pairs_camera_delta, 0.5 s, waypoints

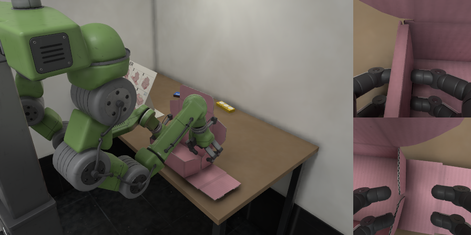R 112 145 1082, 21 71 67, 73 35 -59, 45, tips 18 -31 131, 18 30 130, -18 30 131, -18 -30 131. L -22 119 1320, 43 50 75, 66 39 -64, 5, tips 18 4 128, 18 -16 130, -18 -16 130, -18 5 128. Base. Camera 1541, 0 -87 -49

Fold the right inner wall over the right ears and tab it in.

R: position x=+34 y=+60 z=-62 rotation rx=-1.8 ry=-3.8 rz=+14.0 grip=-1 thumb thumb_x=+0 thumb_y=+1 thumb_z=-1 index index_x=+0 index_y=+0 index_z=+0 middle middle_x=+0 middle_y=+0 middle_z=+0 ring ring_x=+0 ring_y=+0 ring_z=+0 | L: position x=+7 y=+3 z=+5 rotation rx=+0.0 ry=+2.3 rz=+1.2 grip=-5 thumb thumb_x=+0 thumb_y=-10 thumb_z=-7 index index_x=+0 index_y=+20 index_z=-13 middle middle_x=+0 middle_y=+22 middle_z=-14 ring ring_x=+0 ring_y=-17 ring_z=-13 | base forward=+0 left=+0 turn_left=+0.0
